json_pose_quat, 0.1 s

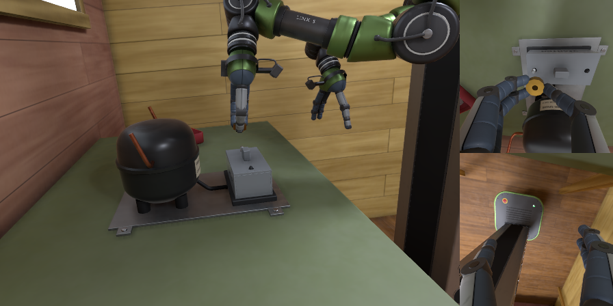R 160 -157 910, 0 0 -100, 26 -97 0, 126, tips 0 -75 146, 12 74 147, -12 74 147. L 477 89 989, 9 -10 -99, 12 99 -9, 19, tips 0 18 144, 12 -19 146, -12 -16 146. Base. Camera 564 766 1154, -8 -94 -32, -99 11 -8
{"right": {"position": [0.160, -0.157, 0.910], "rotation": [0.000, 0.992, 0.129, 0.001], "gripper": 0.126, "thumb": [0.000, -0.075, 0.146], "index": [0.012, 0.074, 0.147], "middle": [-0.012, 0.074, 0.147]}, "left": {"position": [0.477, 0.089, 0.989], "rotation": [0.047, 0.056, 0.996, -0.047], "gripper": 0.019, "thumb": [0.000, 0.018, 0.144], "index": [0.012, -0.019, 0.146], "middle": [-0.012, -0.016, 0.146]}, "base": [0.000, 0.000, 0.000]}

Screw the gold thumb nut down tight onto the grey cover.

{"right": {"position": [0.160, -0.156, 0.910]}, "left": {"position": [0.476, 0.078, 0.988], "rotation": [0.003, 0.121, 0.992, -0.027], "gripper": 0.004, "thumb": [0.000, -0.001, 0.136], "index": [0.012, -0.002, 0.140], "middle": [-0.012, -0.001, 0.140]}}
